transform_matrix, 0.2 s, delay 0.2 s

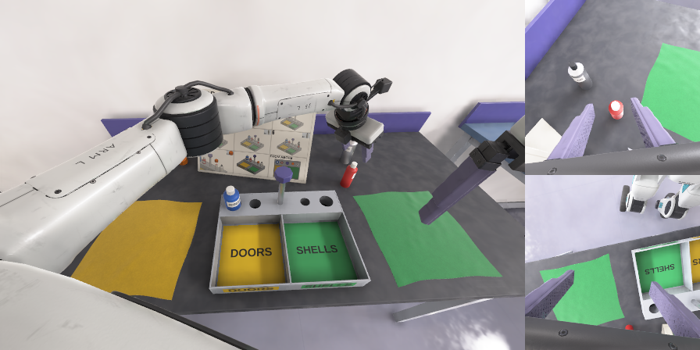R 380 -241 278, 0 0 -100, 0 100 0, 128. L 668 -107 164, 43 -34 -83, -60 -80 1, 62. Base. Head 18 46. Camera 147 24 533, 66 21 -72, 31 -95 0
right matrix: -1.000 -0.001 0.000 0.380 -0.001 1.000 -0.003 -0.241 0.000 -0.003 -1.000 0.278; gripper: 0.128
left matrix: 0.668 -0.604 0.434 0.668 -0.500 -0.797 -0.339 -0.107 0.551 0.009 -0.834 0.164; gripper: 0.062
base: 0.000 0.000 0.000
head: 0.313 0.803

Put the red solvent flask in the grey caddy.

right matrix: -1.000 -0.001 0.000 0.379 -0.001 1.000 -0.001 -0.240 0.000 -0.001 -1.000 0.279
left matrix: 0.635 -0.635 0.439 0.680 -0.522 -0.772 -0.362 -0.123 0.569 0.000 -0.822 0.142
